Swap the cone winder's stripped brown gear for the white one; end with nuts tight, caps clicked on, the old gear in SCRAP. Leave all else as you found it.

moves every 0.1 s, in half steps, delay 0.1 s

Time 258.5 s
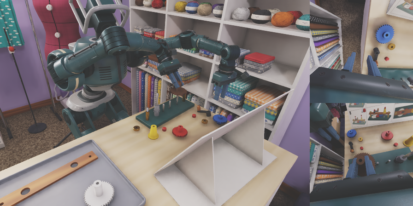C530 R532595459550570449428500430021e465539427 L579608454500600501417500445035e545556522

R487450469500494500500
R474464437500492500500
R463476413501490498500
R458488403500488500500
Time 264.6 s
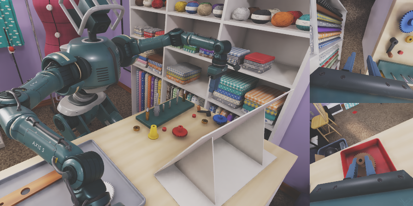C530 R486615282534570438412501453021e407571360 L576608475500600501428500431035e532556536

R500512500
hold
R500504500501500502500
hold
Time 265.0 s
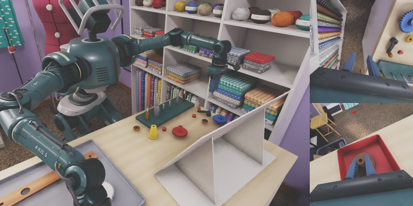C530 R486618282534570437412501453021e407571360 L576608475500600501428500431035e532556536

hold
R500504500500500500519
hold
hold
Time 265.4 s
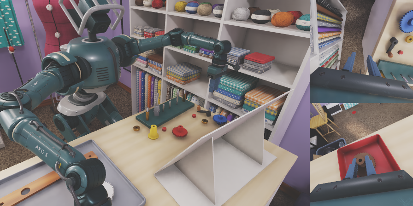C530 R486619282534570437412501453027e407571360 L576608475500600501428500431035e532556536

hold
R500496500
R500484500
R500470500
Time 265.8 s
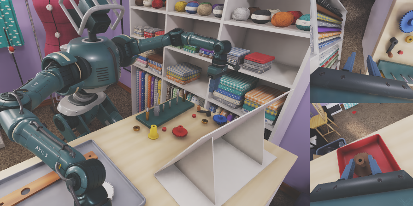C530 R486618282534570437412501453040e407572360 L576608475500600501428500431035e532556536

R498452501501500502500
R498442507505498503500
R492446531514494507500
R481460558523490512500
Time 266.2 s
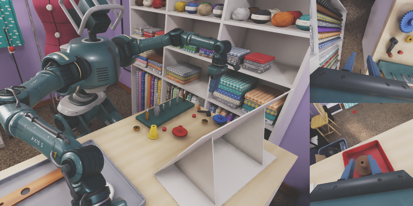C530 R485608283533572439412501452040e407569360 L576608475500600501428500431035e532556536

R469474584531488518500
R463486602535486523500
R460496610535484526500
R458500612535484526500e474488504
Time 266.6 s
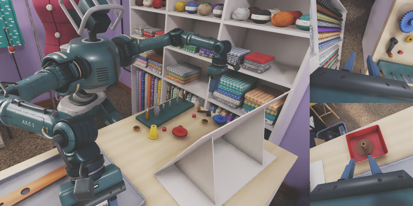C530 R479603301528587459417501445040e401566361 L576608475499600501428500431035e532556536

R458504612535484526500
R455506611536486527500
R457510610535486528500
R459510600530486527500
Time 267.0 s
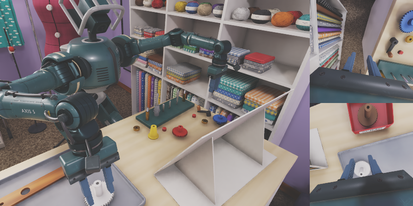C530 R470604324514598484423500436040e395565361 L576608475499600501428500431035e532557536

R468510577524488522500
R479510549516492515500
R491508523509496508500
R496504508
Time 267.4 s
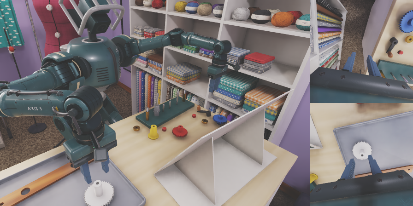C530 R465606338501600499428500430040e394565361 L576608475500600501428500431035e532556536

hold
hold
R499516496
R498534491
